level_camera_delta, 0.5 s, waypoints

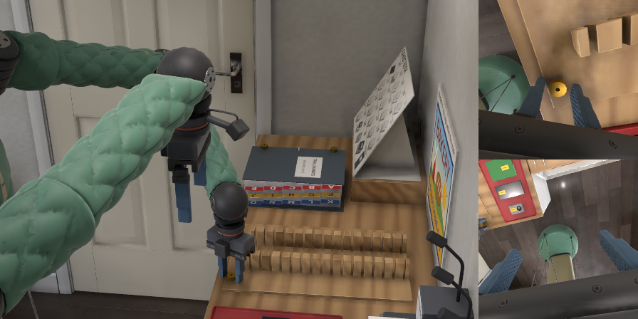R -90 594 1034, 0 100 0, -15 0 -99, 110. L -44 1058 1452, -1 100 0, 82 1 -57, 36. Base. Camera 1081, -1 46 89, 100 2 0

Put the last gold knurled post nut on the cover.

R500500500 L500495500500500500464 B500500500
